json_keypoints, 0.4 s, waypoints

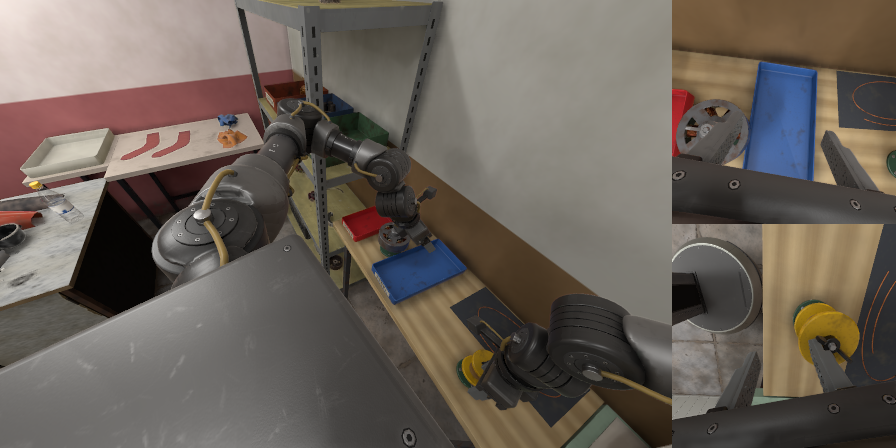R 404 -41 944, 1 0 -100, 99 14 1, 55. L 545 283 1019, 57 -16 -81, -27 -96 0, 89. Base. Camera 95 66 1533, 38 57 -73, 83 -55 0
{"right": {"points": [403.7, -40.8, 1064.3, 367.0, -46.6, 944.1, 441.7, -35.7, 944.5]}, "left": {"points": [477.1, 301.7, 1115.7, 530.3, 230.6, 1018.4, 559.7, 335.3, 1018.8]}, "base": [0.0, 0.0, 0.000]}

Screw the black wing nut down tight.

{"right": {"points": [433.5, -14.1, 1064.0, 396.3, -13.0, 943.8, 471.7, -16.8, 944.1]}, "left": {"points": [478.0, 303.1, 1115.9, 530.3, 231.2, 1018.6, 560.1, 335.8, 1018.2]}, "base": [-0.1, 0.0, 0.000]}
